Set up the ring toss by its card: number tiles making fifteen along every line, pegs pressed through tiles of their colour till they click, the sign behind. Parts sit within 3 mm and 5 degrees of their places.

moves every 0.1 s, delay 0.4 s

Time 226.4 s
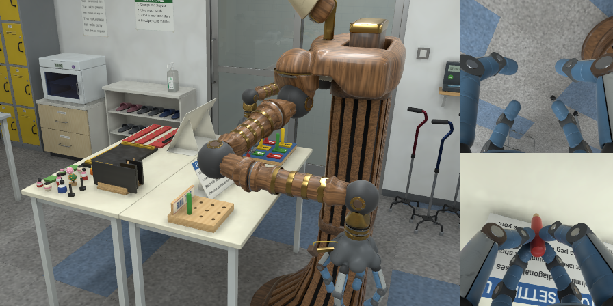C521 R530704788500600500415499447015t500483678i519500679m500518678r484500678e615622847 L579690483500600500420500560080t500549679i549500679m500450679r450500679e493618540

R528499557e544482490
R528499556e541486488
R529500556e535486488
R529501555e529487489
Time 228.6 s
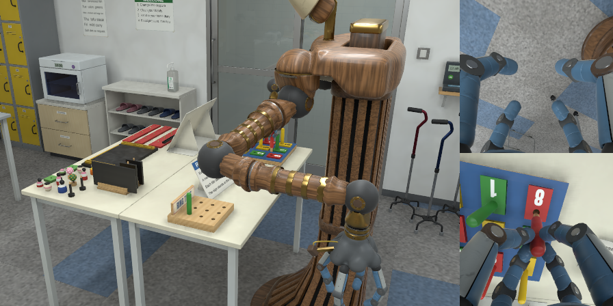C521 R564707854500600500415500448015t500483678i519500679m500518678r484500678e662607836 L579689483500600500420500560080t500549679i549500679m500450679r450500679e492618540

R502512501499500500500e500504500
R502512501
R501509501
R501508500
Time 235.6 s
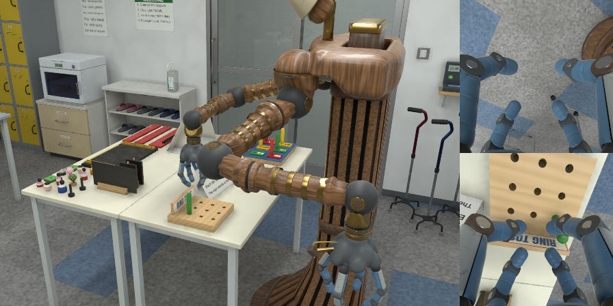C521 R462705684502600501415502447046t500467679i533500679m500533679r467500679e508633775 L579690483500600500420501560080t500549679i549500679m500450679r450500679e493618540

hold
R501499501
hold
hold
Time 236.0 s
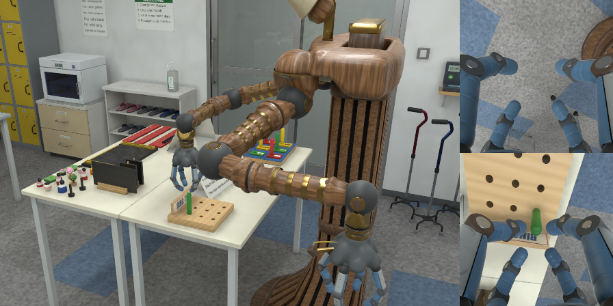C521 R458705678501600500415501447046t500467679i533500679m500533679r467500679e506633771 L579690483500600500420500560080t500549679i549500679m500450679r450500679e493618540

R501498501
hold
hold
hold
R502512501t500505500i494500500m500495500r505500500
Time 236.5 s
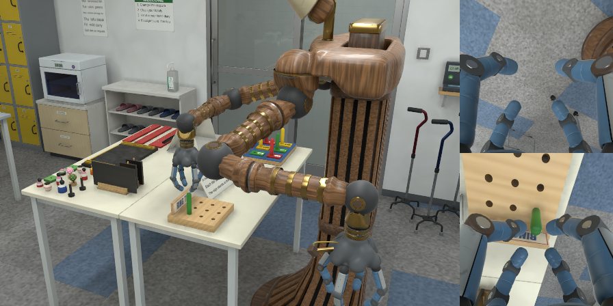C521 R458705678500600500415500447046t500467679i533500679m500533679r467500679e507633771 L579690483500600500420500560080t500549679i549500679m500450679r450500679e493618540

R502524501e502509496
R501528501t500505500i494500500m500494500r505500500
R501524500t500505500i494500500m500494500r505500500
R502517500t500505500i494500500m500494500r505500500
R501509501t500505500i494500500m500494500r505500500
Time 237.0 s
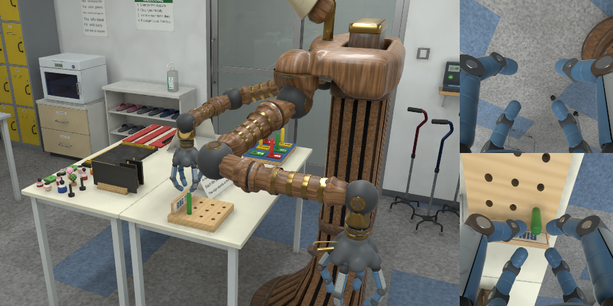C521 R458709678501600500415500447041t500470679i530500679m500531679r470500679e507635770 L579690483500600500420500560080t500549679i549500679m500450679r450500679e493618540

Rt500505500i494500499m500494499r505500500
Rt500505500i494500499m500494499r505500500
Rt500505500i494500500m500494500r505500500
Rt500501500i499500500m500499500r501500500
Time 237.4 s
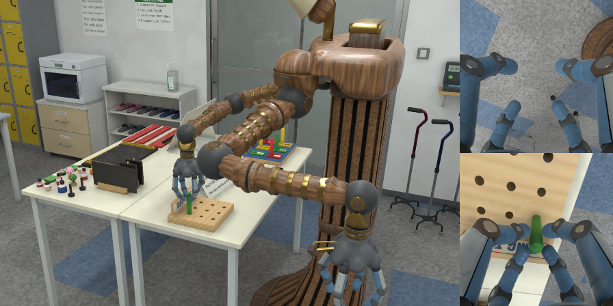C521 R458718678500600500415500447028t500476679i523500680m500524679r475500679e508639769 L579690483500600500420500560080t500549679i549500679m500450679r450500679e493618540

Rt500508495i488500493m500488493r512500493
Rt500516490i476500484m500477484r524500485
Rt500522486i469500478m500469479r531500479
Rt500521487m500471480
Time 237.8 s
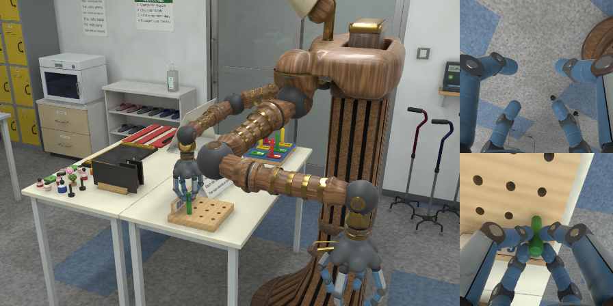C521 R458718678500600500415500447019t500480680i518500680m500519680r479500680e508639770 L579690483500600500420500560080t500549679i549500679m500450679r450500679e493618540

Rt500520487i471500480
R501498500
R501492500
R501483501
R502471502e495485503
R503461505e494480505
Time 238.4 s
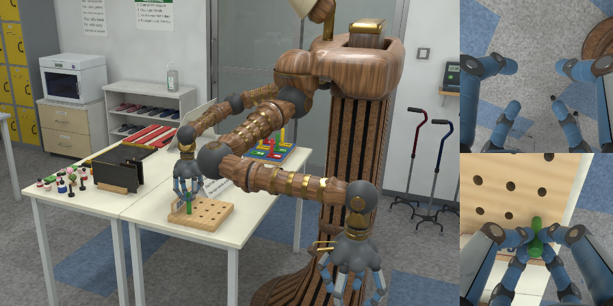C521 R458719678500600500415500447015t500482678i516500678m500517678r481500678e508639769 L579690483500600500420500560080t500549679i549500679m500450679r450500679e493618540

R507457515e498480515
R512457526e504483526
R518459540e510484537
R522464551e517486546
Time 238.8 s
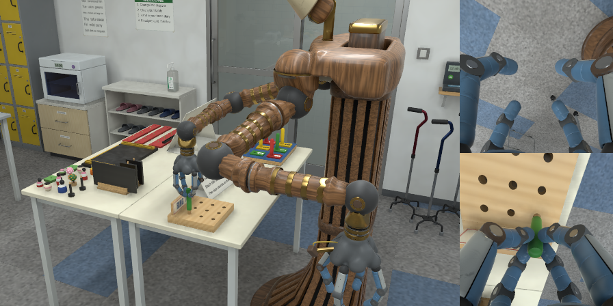C521 R458709679500600500415500447015t500482678i516500678m500517678r481500678e507634772 L579690483500600500420500560080t500549679i549500679m500450679r450500679e493618540

R525477556e524493549
R526488558e529498548
R526495558e533501547
R526499558e537501546
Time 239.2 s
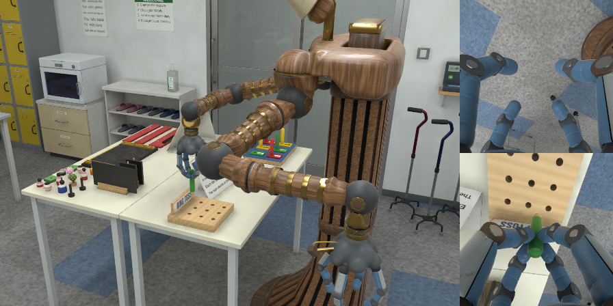C521 R464691692499600500415499447015t500482678i516501678m500517678r481500678e512627789 L579690483500600500420500560080t500549679i549500679m500450679r450500679e493618540

R526500558e540501544
R526500559e543499542
R526500559
R526500559
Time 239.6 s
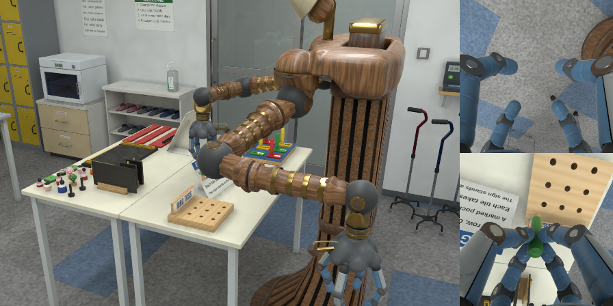C521 R475686717499600499415499447015t500482678i516501678m500517678r481500678e528627811 L579690483500600500420500560080t500549679i549500679m500450679r450500679e493618540

R526501558e551498533
R526500558e553495531
R526499558e555494528
R526500558e555495523
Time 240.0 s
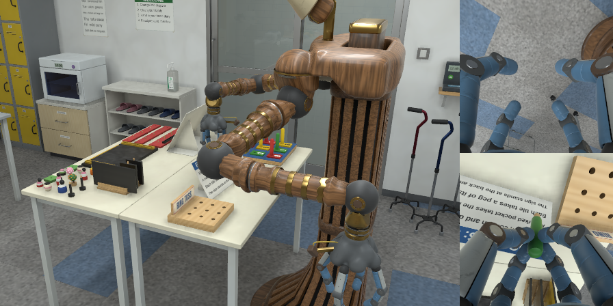C521 R486686742499600499415499447015t500482678i516501678m500517678r481500678e550627829 L579690483500600500420500560080t500549679i549500679m500450679r450500679e493618540

R526500558e557494520
R526500558e555494515
R526499558e555493512
R525499557e553492509
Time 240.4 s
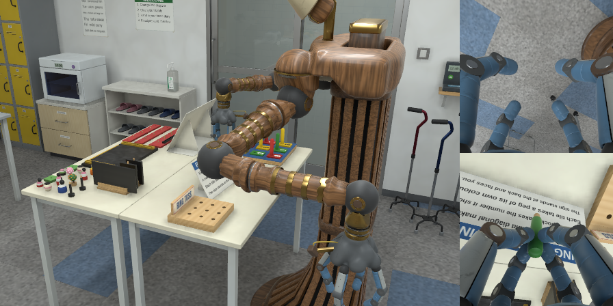C521 R497686768499600499415499447015t500482678i516501678m500517678r481500678e575625842 L579690483500600500420500560080t500549679i549500679m500450679r450500679e493618540

R525500557e551491506
R526500558
R526499558
R525499557
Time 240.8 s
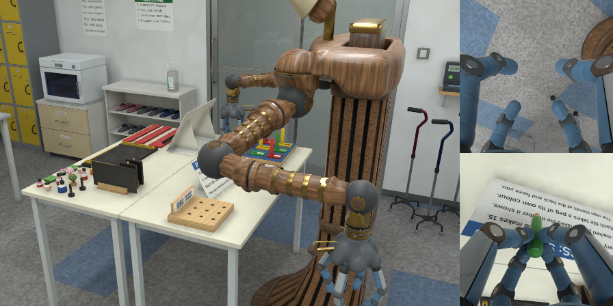C521 R507687790500600499415499447015t500482678i516501678m500517678r481500678e595624846 L579690483500600500420500560080t500549679i549500679m500450679r450500679e493618540

R525500557e538493497
R526502557e535492496
R526507557e531496495
R525514557e526501494
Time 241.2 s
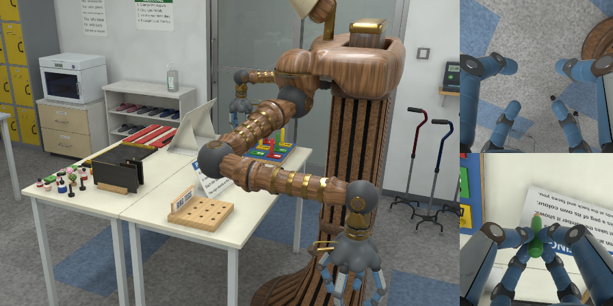C521 R519686819500600499415500447015t500482678i516501678m500517678r481500678e622620847 L579690483500600500420500560080t500549679i549500679m500450679r450500679e493618540

R524523554e520505494
R522531549e515509494
R517532537
R511528524
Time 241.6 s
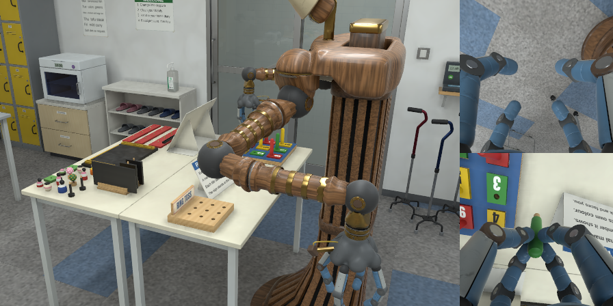C521 R530689844500600499415500447015t500482678i516501678m500517678r481500678e636619845 L579690483500600500420500560080t500549679i549500679m500450679r450500679e492618540

R506520511
R502512503
R501505500
hold
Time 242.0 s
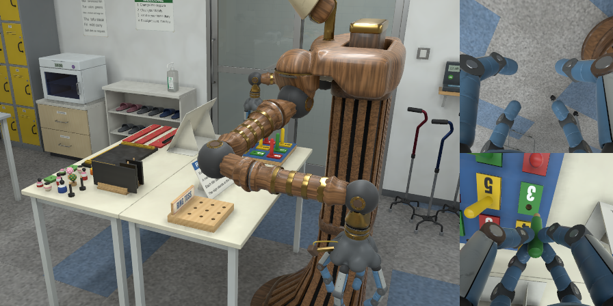C521 R538700862500600499415499447015t500482678i516501678m500517678r481500678e640622843 L579689483500600500420500560080t500549679i549500679m500450679r450500679e492618540

hold
hold
hold
R501505499501500501500t500519488i471499480
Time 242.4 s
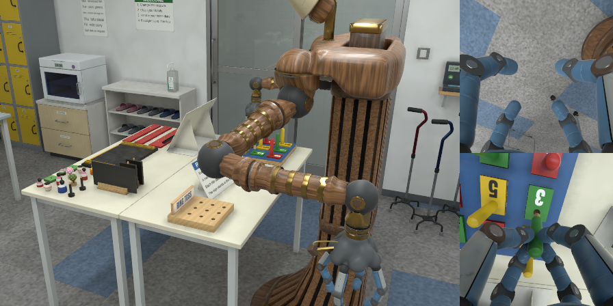C521 R540707865500600500415500447015t500482678i516501678m500517678r481500678e641626842 L579689483500600500420500560080t500549679i549500679m500450679r450500679e492618540

R502511498
R503512498501500501500
R502509499501500501500
R501507500
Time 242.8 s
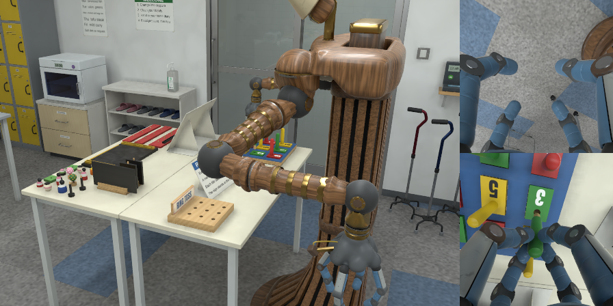C521 R540707865500600500415500447015t500482678i516500678m500517678r481500678e641626841 L579689483500600500420500560080t500549679i549500679m500450679r450500679e492618540

R501506500
hold
R501501500
hold
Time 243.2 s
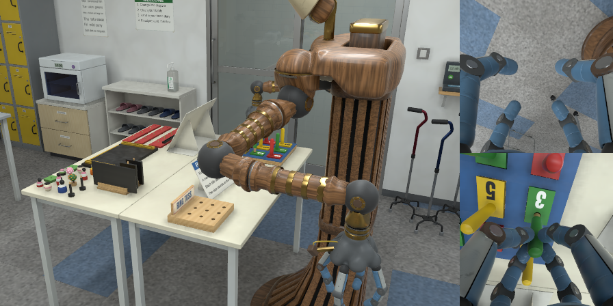C521 R540712865499600502415500447015t500482678i516500678m500517678r481500678e642629840 L579689483500600500420500560080t500549679i549500679m500450679r450500679e492618540

hold
R501503500
R501508500e499501500
R501511499
R501513500
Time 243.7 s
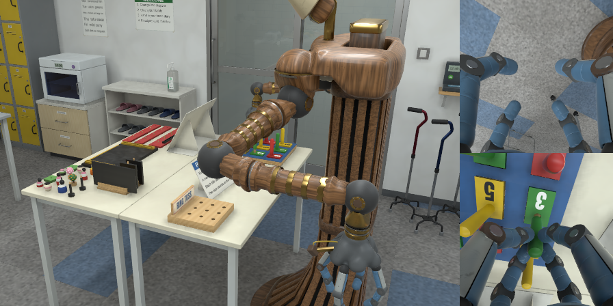C521 R540713865499600502415500447015t500482678i516500678m500517678r481500678e642630840 L579689483500600500420500560080t500549679i549500679m500450679r450500679e492618540

R501513500
R501513499
R501512500
R501509500
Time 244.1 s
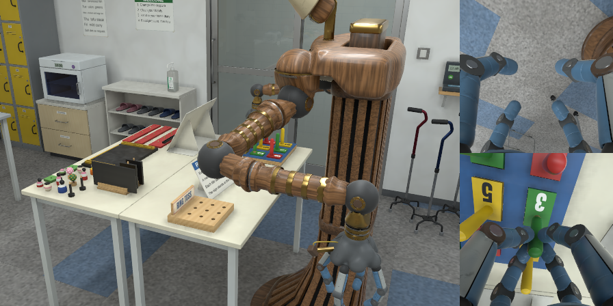C521 R540716865499600502415500447015t500482678i516500678m500517678r481500678e641631840 L579690483500600500420500560080t500549679i549500679m500450679r450500679e492618540

hold
hold
hold
R502502501
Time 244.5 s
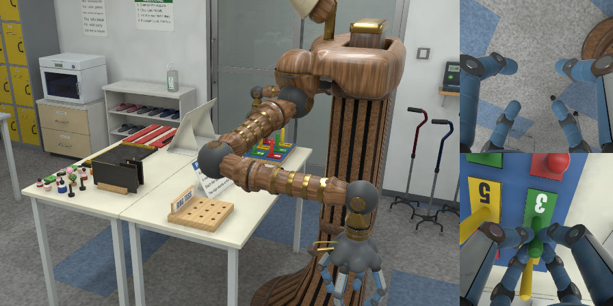C521 R540719865499600502415500447015t500482678i516500678m500517677r481500678e641632839 L579690483500600500420500560080t500549679i549500679m500450679r450500679e492618540

R502498500
R501498500
R501498500
hold
hold
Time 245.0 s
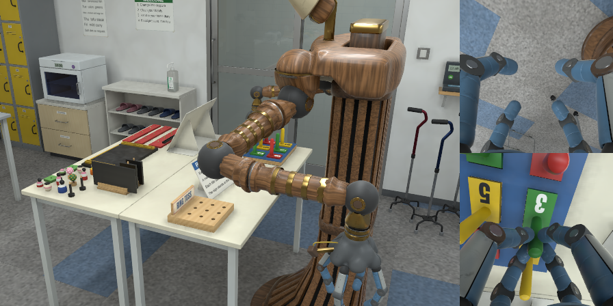C521 R540719865499600502415500447015t500482678i516500678m500517678r481500678e641632839 L579690483500600500420500560080t500549679i549500679m500450679r450500679e492618540

R501499500t500515491i478500486m500478486r523500486
Rt500505497i492500496m500492496r508500496
R501500501t500499500i501500500m500501500r499500500
Rt500499500i501500500m500501500r499500500
R501500500t500499500i501500500m500501500r499500500
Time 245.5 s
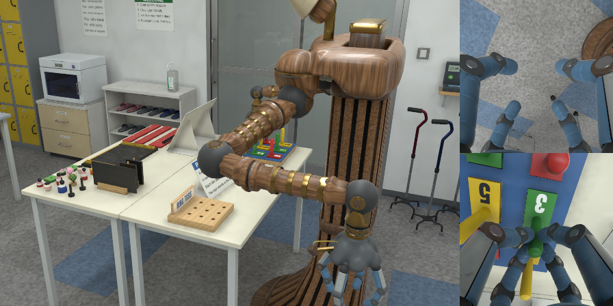C521 R540719865499600502415500447016t500482678i517500678m500517678r481500678e641632839 L579689483500600500420500560080t500549679i549500679m500450679r450500679e492618540

R501499500t500498499i502500499m500502499r498500499
R501492500t500494500i507500500m500506500r495500500
R501484499t500488500i514500500m500513500r488500500
R498472494t500488501i514500501m500513501r488500501e501486504
R493462487e497479507
R487457475
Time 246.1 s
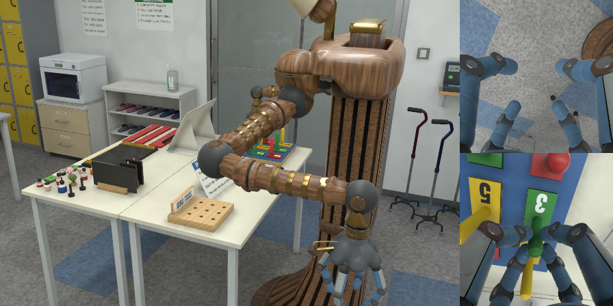C521 R540718865499600502415500447022t500479678i519500678m500520678r478500678e641631840 L579689483500600500420500560080t500549679i549500679m500450679r450500679e492618540

R481459463499501499500
R476466454498502499500m500501500
R472475448e471492509
R472487446499501499500
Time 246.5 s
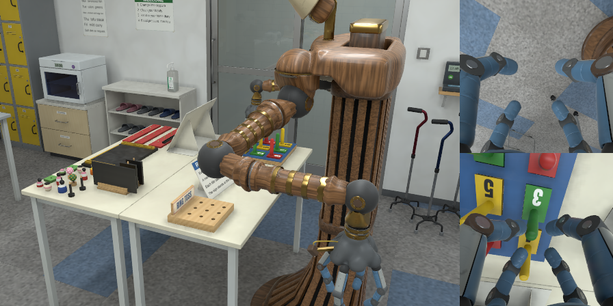C521 R538704861499600502415500447048t500466679i533500679m500533679r466500679e641624842 L579689483500600500420500560080t500549679i549500679m500450679r450500679e492618540

R472495446499502499500
R472500445
R472500446499501500500e458506503
R473500446499502501500e457505501
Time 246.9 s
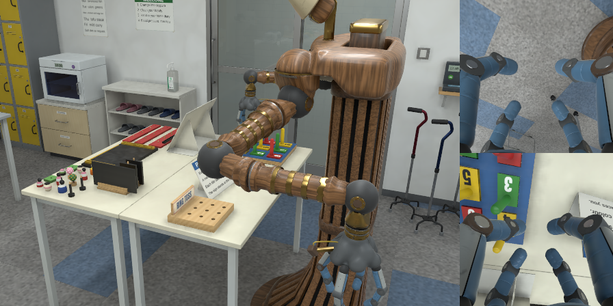C521 R527691840499600501414500449049t500466679i534500679m500535679r465500679e629621846 L579689483500600500420500560080t500549679i549500679m500450679r450500679e492618540

R472500446
R472500446499501500500
R472500447499501500500
R473500447499502500500e447507490
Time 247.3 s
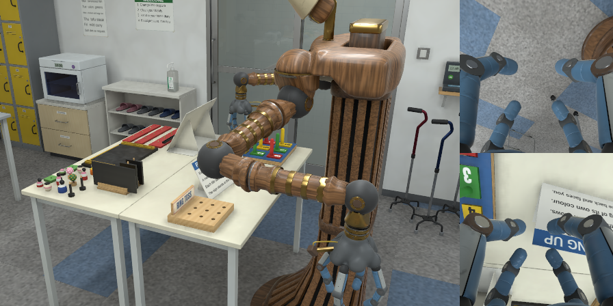C521 R514691816500600501413501451049t500466679i534500679m500535679r465500679e610624847 L579689483500600500420501560080t500549679i549500679m500450679r450500679e492618540

R473499446e446503488
R472499446500501501500
R472499447500501501500
R473500447499502501500e447505476
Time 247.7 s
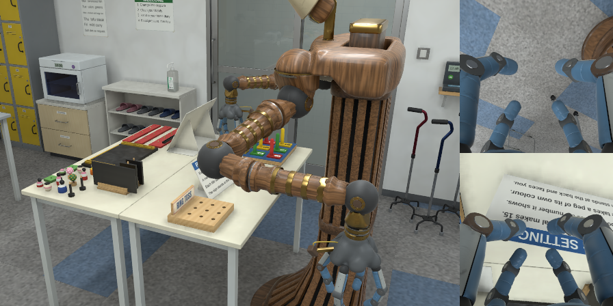C521 R500691792500600500411501454049t500466679i534500679m500535679r465500679e587628844 L579690483500600500420501560080t500549679i549500679m500450679r450500679e492618540

R473500447e448503473
R473499447499501501500e449503470
R473500447499502501500e450503466
R473501447e452503463
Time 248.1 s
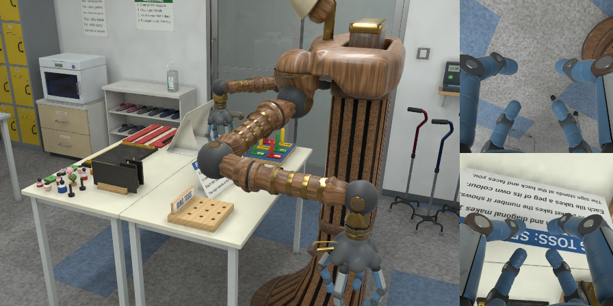C521 R487691768501600501410501456049t500466679i534500679m500535679r465500679e562629835 L579690483500600500420501560080t500549679i549500679m500450679r450500679e493618540

R473503447500501501500e455504460
R473510447500501501500e458505457
R472519447499502501500e462507455
R472528447e467512453
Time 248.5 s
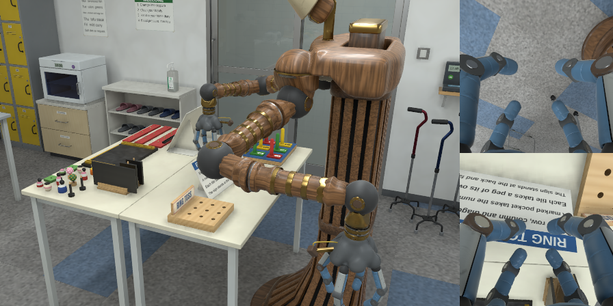C521 R474691744501600500409501458049t500466679i534500679m500535679r465500679e539630821 L579690483500600500420501560080t500549679i549500679m500450679r450500679e493618540

R473534448500501502500e471514451
R476534453500501502500e476513453
R480529460499501502500e481511458
R486520473499501502500e488508470
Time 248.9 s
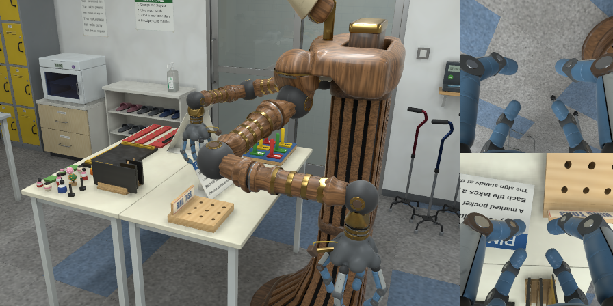C521 R461697720502600500408502461050t500466679i534500679m500535679r465500679e522633801 L579690483500600500420500560080t500549679i549500679m500450679r450500679e493618540

R492511484
R496504494
hold
hold
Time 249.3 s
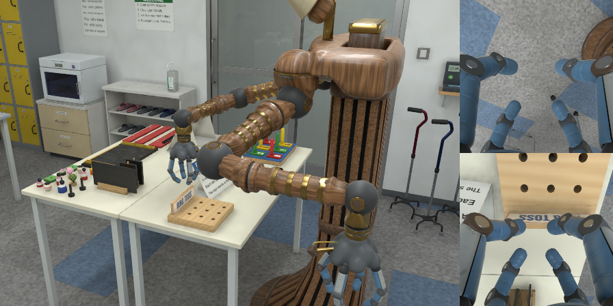C521 R451711700502600501407502462050t500466679i534500679m500535679r465500679e513638782 L579690483500600500420500560080t500549679i549500679m500450679r450500679e493618540

hold
R501510500t500503500i497500500m500498500r503500500
R501521500t500505500i495500500m500495500r506500500
R502525500t500505500i495500500
